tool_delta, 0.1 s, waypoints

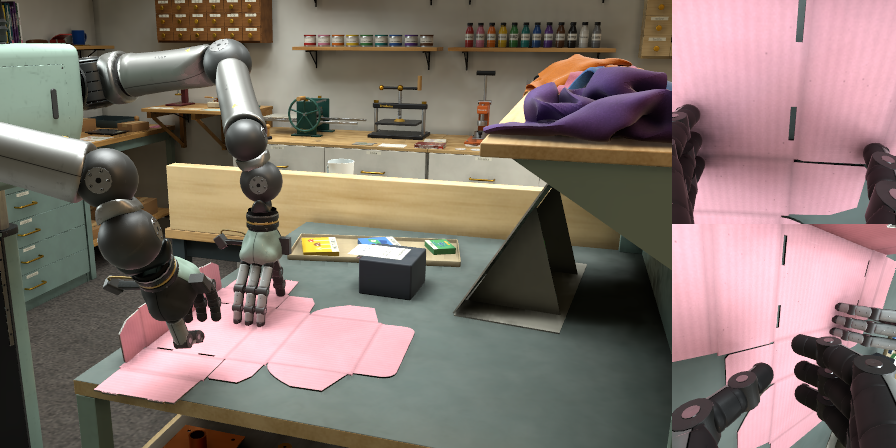R -208 417 960, 20 76 62, 5 -64 77, 16, tips 0 -18 144, 23 15 146, 0 16 146, -23 15 146. L -133 484 1216, 1 100 -1, 31 0 95, 126, tips 0 75 145, 23 -73 147, 0 -74 147, -23 -74 147. Base. Camera 1352, 0 26 96, 100 0 0

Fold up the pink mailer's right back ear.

R473457518496499521499t500500500i500501500m500500500r500501500 L503500515499501501490t500496501i500500499m500501500r500500501 B500500500
